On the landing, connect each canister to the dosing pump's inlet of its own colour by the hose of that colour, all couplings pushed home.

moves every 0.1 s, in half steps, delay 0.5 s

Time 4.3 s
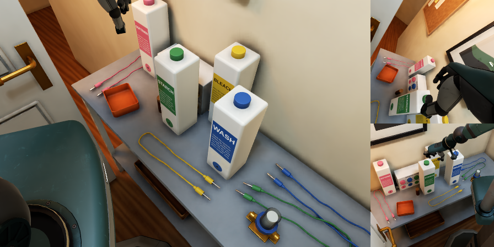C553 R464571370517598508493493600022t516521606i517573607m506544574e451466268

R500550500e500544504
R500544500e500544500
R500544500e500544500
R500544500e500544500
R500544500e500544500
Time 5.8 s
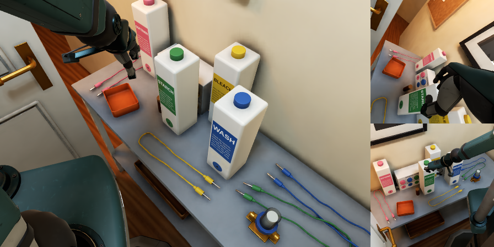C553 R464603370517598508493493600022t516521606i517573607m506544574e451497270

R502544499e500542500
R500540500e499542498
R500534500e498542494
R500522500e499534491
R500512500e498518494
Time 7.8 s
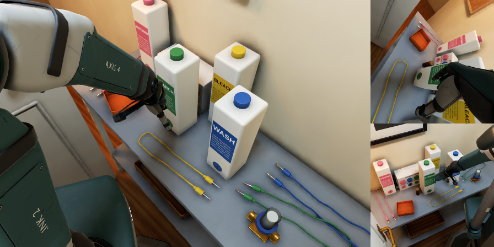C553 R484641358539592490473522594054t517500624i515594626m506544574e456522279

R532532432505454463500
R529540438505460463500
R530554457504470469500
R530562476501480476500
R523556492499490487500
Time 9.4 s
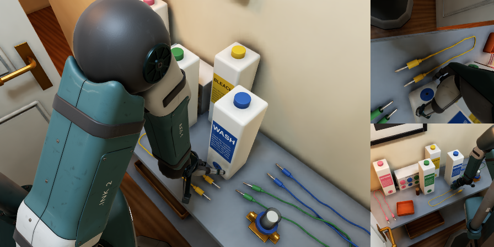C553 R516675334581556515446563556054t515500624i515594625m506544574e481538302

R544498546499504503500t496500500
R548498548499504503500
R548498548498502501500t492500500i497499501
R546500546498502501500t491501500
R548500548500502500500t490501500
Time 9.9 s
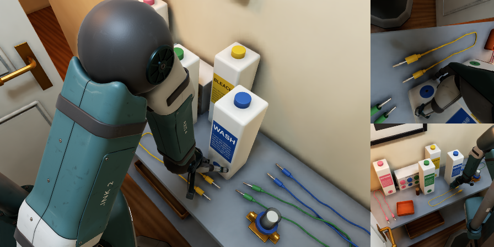C553 R518675337581557514446563556054t517499624i515594625m506544574e482539302

R548500548500502500500t492503500i498498500
R548500548500502500500t495513501i499488501m500500498
R546498546500502500500t497527500i500474500m500500497
R543498544500502500500t498538497i501463497m500500497
R539498539500502500500t497527497i500473497m500500497
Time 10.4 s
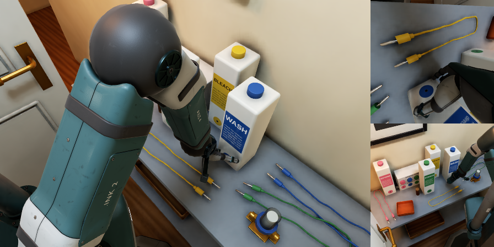C553 R528675346580560510446563556056t520498625i516595626m506544574e485541303

R533500533t496506499i499494499m500500497
R526498526t496487502i499512502m500500497
R521498522502500499500t495481502i498518502m500500497
Rt495480501i498518501m500500497
R506500506t496484500i499513500m500500497
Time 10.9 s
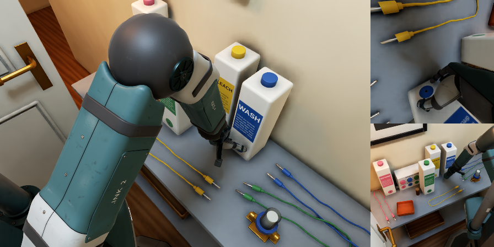C553 R538675356579561507446563556025t520519625i517575627m506544572e488545306

Rt496488500i499510500m500500497
Rt497491500i499507500m500500499
R500498500t497493499i499505499m500500501
R490494492m500500503
R475488483t498496499i500503499m500500504
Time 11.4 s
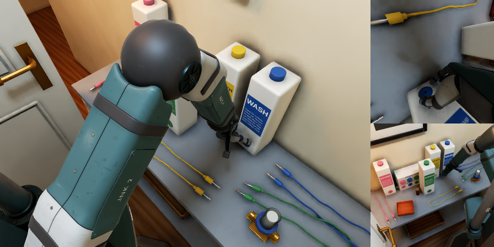C553 R543675361579562506446563556029t519517625i516579627m506544567e490548308

R454484473503498501500t499495500i500504500m500500506
R436480470506498498500t500496500m500500506
R413480480513496499500m500500505
R394482495519494497500t500494500i500506500
R381484500523492499500t500488499i500511498
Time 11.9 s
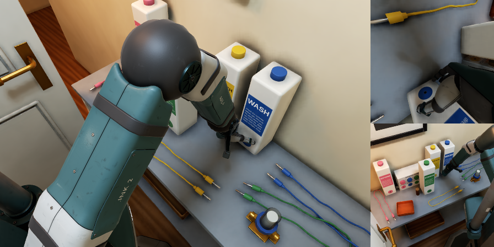C553 R544675361579561506447563557047t516505625i515590626m506544566e489547307

R373482503525492503500i501510498
R371480507527490504500
R372480516528486506500
R380478539531488508500
R395478563536490512500
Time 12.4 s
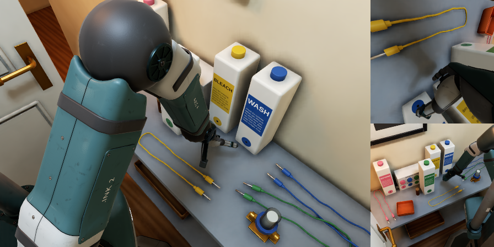C553 R524670356579559514446558560056t515498624i515596626m506544574e480539304

R416480569540496514500
R433482562543498515500
R452484550539500513500
R464488540534500512500
R475492528524500508500
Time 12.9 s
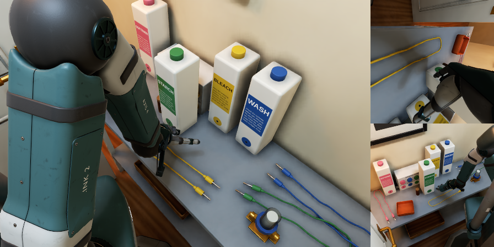C553 R495665359576556533439543567072t515488623i516606624m506544574e465535305

R483494518518500505500
R490496511
hold
R498500501500500500500
R499500498
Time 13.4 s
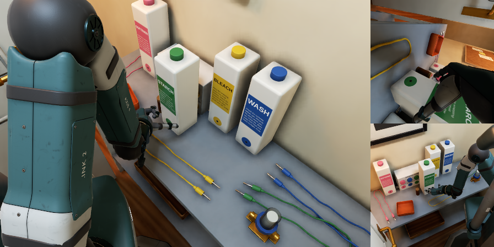C553 R477659375568548555434508575072t515488623i516606624m506544574e459541314

hold
Rt500497499i500504498m500501505
Rt500489495i502513494m499512524
Rt500482489i504520488m497546540
Rt501481486i505518487m498577530
Rt500486488i504516487m499575509
Rt498493493i502509490
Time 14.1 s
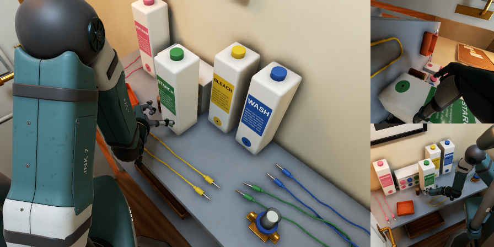C553 R474658378567546559434500575072t515488623i516606624m506544574e458543316

Ri501505495
Rt500499498i500501498
R501500502t501503503i500494505m500496504
R508500505500502500500t501504504
R515500512t501508507i500490508m500490508
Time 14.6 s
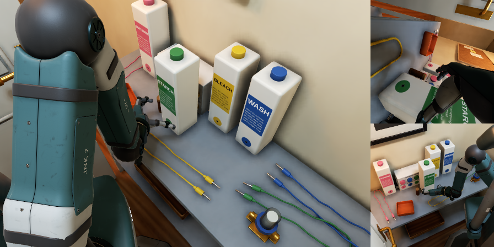C553 R474658378567546559434500575096t515467610i520625613m504612615e458543316

R524500518500504500500t501509507i500495504m500495504
R530500524500506500500i500495504m500494505
R530498524500506500500t500508505i500495504m500495504
R527498520502506499500t500506504i500490507m500490507
R521498515t500506503i500494504m500495503
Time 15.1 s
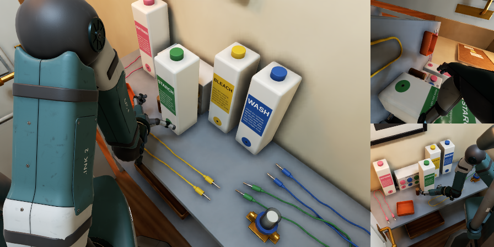C553 R474658378567546559434500575096t515465608i521627609m504628610e459543316

R515500512500502500500t500505503i500494503m500494503
R509500506t500501500i500495502m500498501
Rt500504500i500491503m500495501
Rt500503500i500493503m500496502
R500498500500500500500t500506502i500492504m500494503
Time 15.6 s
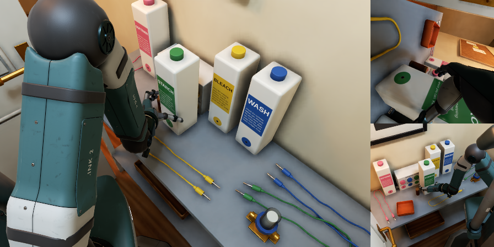C553 R482658384570545556438500578096t515478618i521616618m504617620e461544317

Rt500498500i500502500m500498502
Rt500500501i500499501m500497501
Rt500500501i500502499m500496500
Rt500502502
Rt500500501m500494501
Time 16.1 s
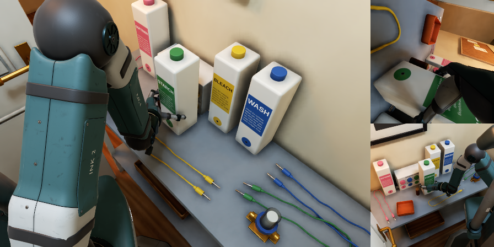C553 R484658386570545555439500579096t515484620i521605623m504609623e462544317

Rt500499500m500494501
Rt500501500m500494501
Rm500495500
Rt500503501i500499501m500501500
Rt499514504i500493502m500498500
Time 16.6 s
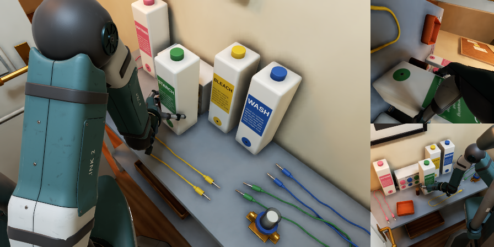C553 R484658386570545555439500579096t515484621i521607624m504603625e462544317

Rt499523506i500488503m500495500
Ri500489503m500493500
Ri500490502m500491500
Rt500520504
Rt501522505i499489503m500490500
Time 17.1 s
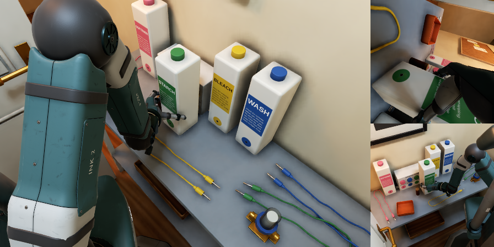C553 R484658386570545555439500579096t516482620i521605624m504598626e462544317

Rt501523504
Rt501524505i499489503m500489500
R503502498
R507500493500502500500i499485504m500490500
R511500488500504500500
R518502484
R525502477500506500500
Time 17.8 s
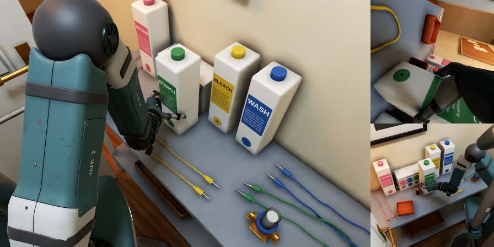C553 R484658385571545555439500579096t515486622i521602625m504598625e462544317

R531502471501508502500t502521504m500486500
R541502464501510502500
R547502462500512500500
R549504461497512499500t501517503i500483504m500482501
R551508460497512499500
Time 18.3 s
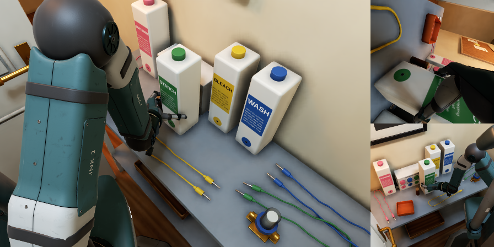C553 R485658384571545554440500580096t514488623i521605624m504600625e463544316

R547502465500512500500
R548504464498514501500t500519502m500489500
R551506465498514501500m500487500
R548502467500512500500t500510501i500491500
R543502470500512500500t500500501i500493500m500490500
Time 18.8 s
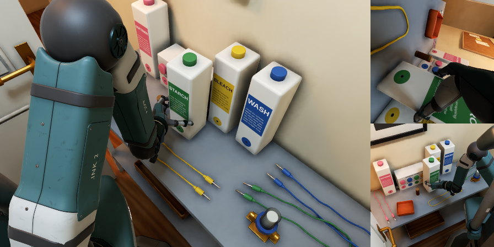C553 R491658378574545550445499583096t515491624i521601626m504602625e467543315

R539502472500510500500t500492500i500496500m499491501
Rt499485499i500500499m499493501
R523502488
hold
hold
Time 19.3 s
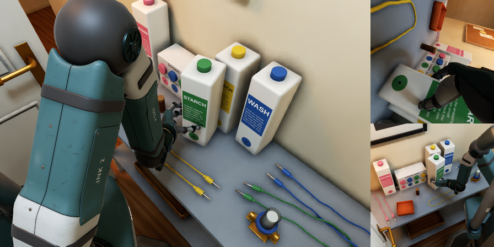C553 R500658369578545543452500588068t516513627i521595627m505598625e471543313

hold
hold
hold
R500500500500500500500
hold
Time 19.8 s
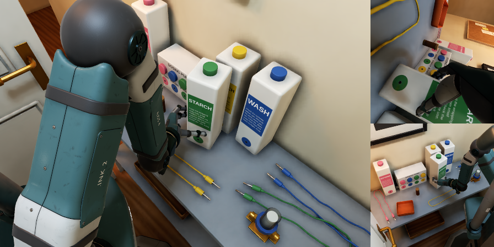C553 R504658366580545540455500589082t515500626i522596626m505599625e473543312

hold
hold
hold
hold
hold
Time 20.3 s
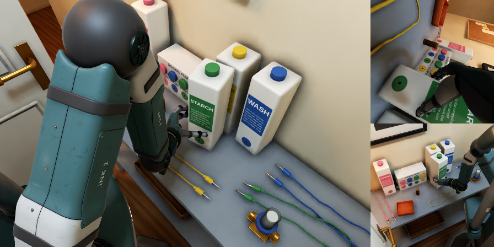C553 R505658366580545540456500590082t515499626i521595626m505597625e473543312

hold
hold
hold
hold
hold
hold
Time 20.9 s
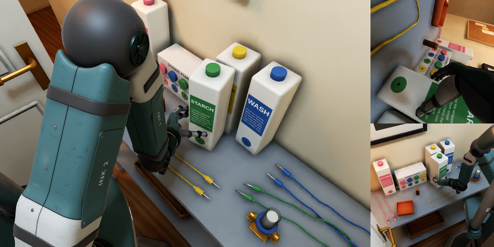C553 R504658366580545540455500590080t515499626i521595626m504594626e473543312

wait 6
Rm500497500
hold
Rt500501500
Ri500499500
hold
hold
Rm500497500
Ri500499501
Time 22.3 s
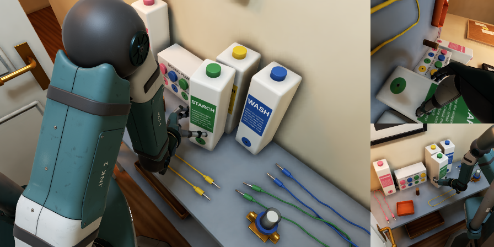C553 R504658366580545540455500590079t515499626i521595626m504592626e473543312

hold
Rt500501500i500499500
hold
hold
hold
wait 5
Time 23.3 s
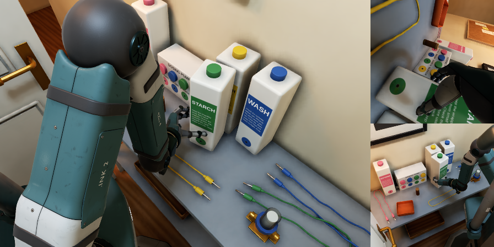C553 R504658366580545540455500590075t515501626i521593626m504591626e473543312

Ri500499500
hold
Rm500498500
hold
hold
hold
hold
Rt500501500
hold
hold
hold
Rm500498500
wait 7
Ri500499500m500499499
hold
hold
Rt500501500m500499500
Rt500502500i500499500m500498500
Rt500503500i500498500
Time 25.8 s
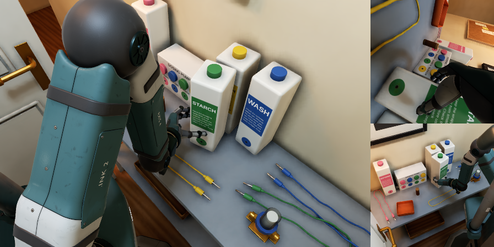C553 R504658366580545540455500590073t515502626i521592626m504589626e473543312

Rt500500499i500499500
hold
Rt500499499m500498500
Rt500501500i500499500m500497500
Rt500502500i500498500
Rt500502500m500496500
Ri500498500
Rt500502500i500498500
Rm500497500
Rt500499500i499501500m500495499
Rt500493500i498508500m500480491
Rt500487499i496515499m501465473
Rt500486499i495515498m501461457
Rt500488498i497508499m499468460
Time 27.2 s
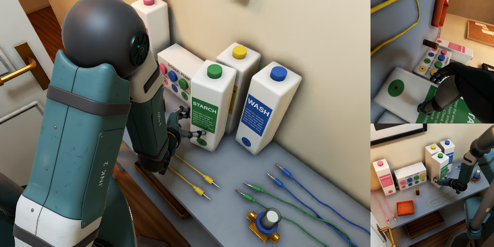C553 R504658366580545540455500590064t515507625i521587626m504585625e473543312

R507500496t500492498i498506498m499486476
R503500498i498503499m501497491
R500500500m501498494
Rm501498494
Rm501498494
Rm501499495
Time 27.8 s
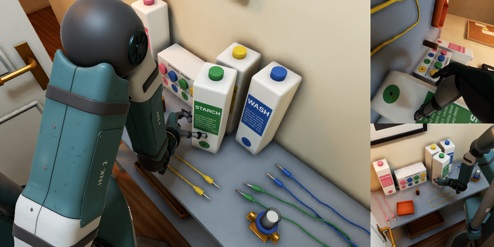C553 R504658366580545540455500589068t515492624i517602625m505547587e473543312

hold
R494498499497500502500m500500498
R486498497493498507500
R475498497487498513500m499500502
R465498497480498517500t500502501i500499501m499500503
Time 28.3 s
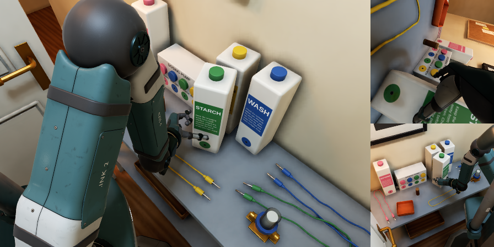C553 R505658366580545540456500590072t515488623i515605624m506544574e474543312

R452496510477496524500t500516501i500488501
R437498531478496529500i500489501
R429502563483496530500t500512501i499486496
R429504589491498527500t501506500i500487488
R436504601496498524500t500502499i501486483
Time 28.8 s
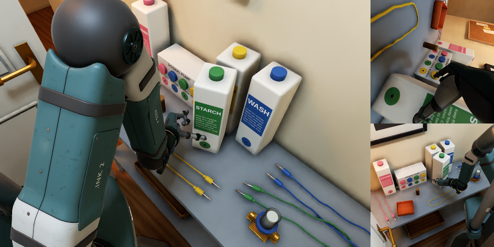C553 R502658365577551538455502589071t515488623i515605624m507543571e471540309

R448504600498500518500i501491487
R459502591498500516500t500503494i500497493
R467498581497502514500t501509487i500499498
R470500567498502511500t501511483
R473510551500500507500t500509492i500498500
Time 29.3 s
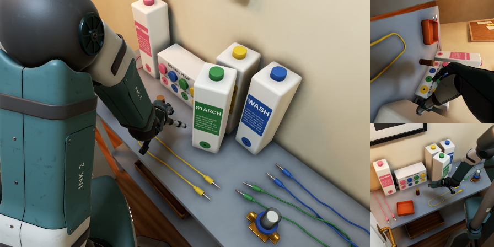C553 R486659376562572531451505587045t515504627i515586621m506543574e462535306

R477518534500498504500t499503505i501494499m500500498
R482520521t500499501i500501500m500500501
R489514512t499500498i500499500m500500501
R495506503502498499500t500506494i501496499m500500499
Rt500501495i500501500m501500500
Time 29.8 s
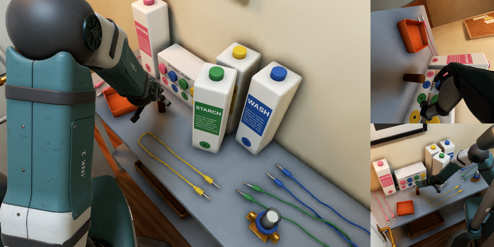C553 R476660399551581528451501587032t516513614i516577607m506543574e459540314

Rt500502498i500498499m500500499
Rt500498497i499505501m500500501
hold
hold
Ri500501500
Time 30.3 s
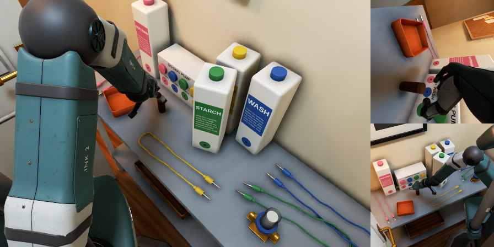C553 R472664405549582528450500587028t516516612i516575607m506543574e457545318

hold
R501506502
R504512502
R506522506500502500500
R507530507
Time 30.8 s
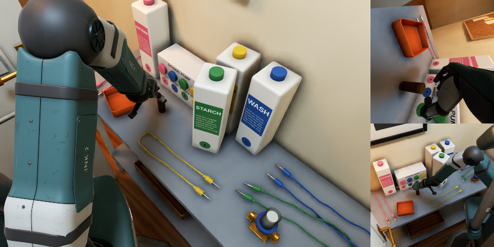C553 R472664404550582529450500587028t516517607i516577608m506543574e457545318

R504532507
R501530502
R500522500
R499516498
R500510500
hold
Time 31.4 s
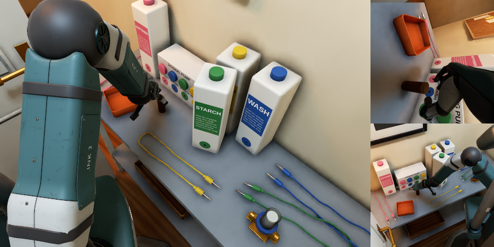C553 R473668406550582529451500587028t516517607i516577607m506543574e458548321

hold
Rt501506499i501495500
hold
Rt501505500
Ri500495500
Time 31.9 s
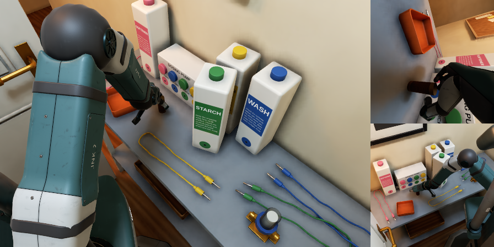C553 R474673406550582529451500587028t516517607i516577607m506543574e459552324

Ri500495500
Ri500495500
Rt499496500i500495500
Ri500495500
Ri501495500
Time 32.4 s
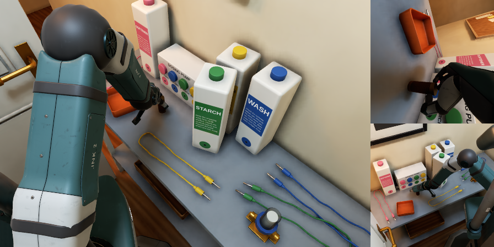C553 R474674406550582529451500587020t517522606i517572607m506543574e459552324

Ri501495500
Ri501495500
Ri500495500
Ri500495500
Rt500501499i500499499
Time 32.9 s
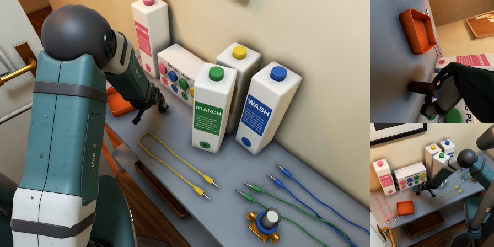C553 R474674406550582529451500587019t516520607i517565608m506543574e459552324

Rt500504499i500498498m500500499
Rt501506499i501497498m500500497
Rt500504499
Rt500504499i501495498m500500497
Rm500500497
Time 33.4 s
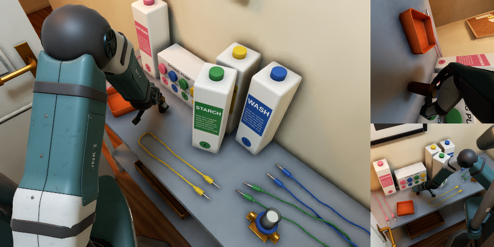C553 R474674406550582529451500587017t516519607i518559608m506543574e459552324

Rm500500497
Rt500502499m500500497
hold
Rm500500497
Rm500500497
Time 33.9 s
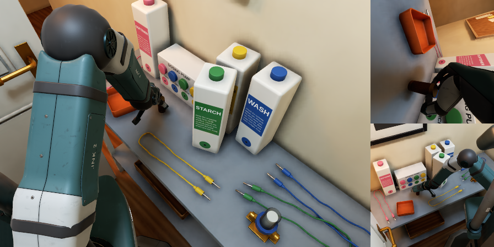C553 R474674406550582529451500587014t517523607i518560608m506543570e459552324

R498500504t500503499m500500497
R495498508m500501498
R496492505m500501498
R498482501500500500500
R500472500
R500464500
R500454500
R499446498
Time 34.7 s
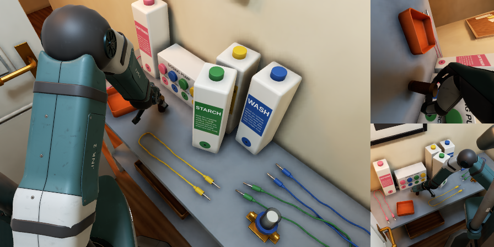C553 R473673407550582529451500587014t517523607i518561608m506544564e458552324

R499436498
R500428500
R503418501
R504412502
R510410508500502500500
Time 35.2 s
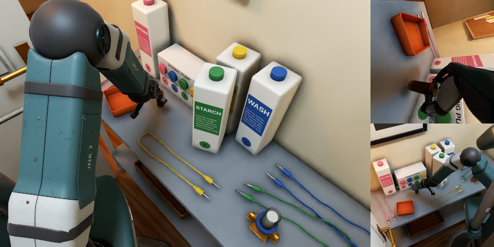C553 R473666407550582529450500587014t517523607i518561608m506544563e458547320

R524416518500504500500
R542434535500506500500
R556454547500508500500t499502498i501493497m500501500
R562472553500510500500
R562484553500510500500
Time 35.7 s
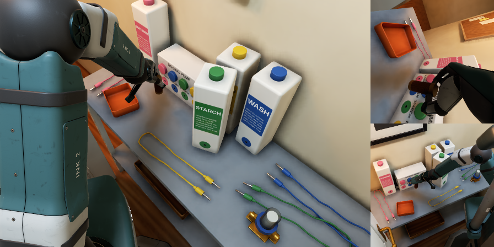C553 R473646407550582529450500587014t517523607i518561608m506544563e456536309

R558490549500508500500
R551492543500506500500
R545494537502506499500
R539498532502504499500
R530504524502504499500
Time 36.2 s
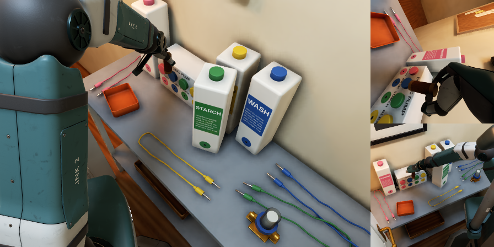C553 R484631417551582526456500590015t517523607i518561608m506545563e459535307

R520510516
R510514508
R504512502
R502508499
hold
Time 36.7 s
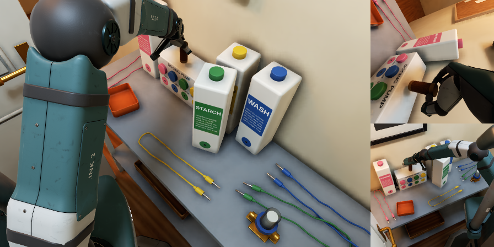C553 R497629428553582522461500592015t516523606i518561608m506545563e464542315

hold
hold
hold
R500504500
R500506500t498501499
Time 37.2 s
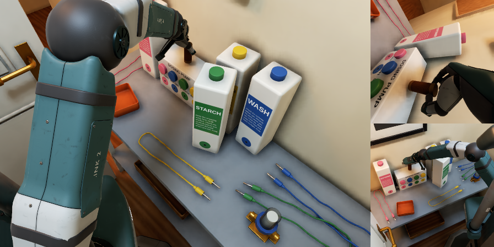C553 R500632430553582522462500593015t516523606i518561608m506545563e466545317

R500508500i501494497
R500508500t499500499
R498508501m500499501
Ri501495498m500499502
R498502504
hold
Rt500501500i501496498m500500501
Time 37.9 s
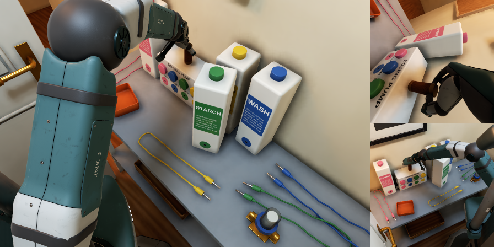C553 R500633430553582522462500593015t515523607i518560608m506545563e466546318

hold
hold
hold
Rt501501500m500500501
hold
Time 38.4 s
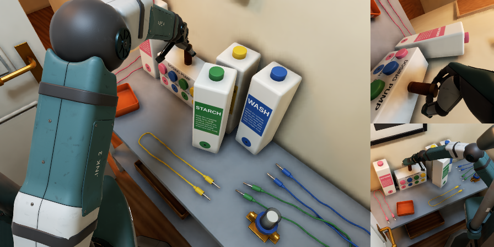C553 R500634431553582522462499593015t515522606i518560608m506544565e466547318

hold
Ri500498499
Rt500500499i500499500m500500499
Rt500498500i500502500
Rt499495500i500504500
Rt498491505i498517499m500500502
Rt499490508i498518499m500499505
